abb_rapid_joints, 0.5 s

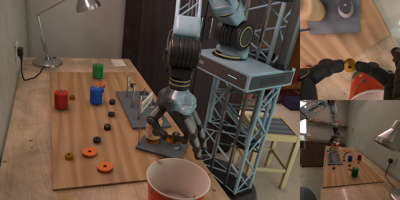R joints -9 41 31 103 -29 44 -69, 628 355 117, 1 1 -100, -56 83 0, 20, tips 0 -23 158, 30 99 175, 0 20 160, -30 99 175. Torso joints 526. Camera 1171 1009 623, -52 -75 -41, -85 52 11
MoveAbsJ [-9.0,41.2,31.0,102.6,-29.1,43.7,-69.3], vmax, fine, tool0;
g_MoveTo 19.7;
Set_thumb [0.0,-23.0,157.9];
Set_index [30.3,98.7,175.0];
Set_middle [0.0,20.0,159.7];
Set_ring [-30.3,98.9,174.9];
Set_torso [526.4];

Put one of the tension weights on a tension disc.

MoveAbsJ [1.4,29.3,35.7,112.1,-23.3,45.6,-76.0], vmax, fine, tool0;
g_MoveTo 4.8;
Set_thumb [0.0,-20.1,156.6];
Set_index [30.3,96.1,175.7];
Set_middle [0.0,14.8,157.6];
Set_ring [-30.3,97.5,175.5];
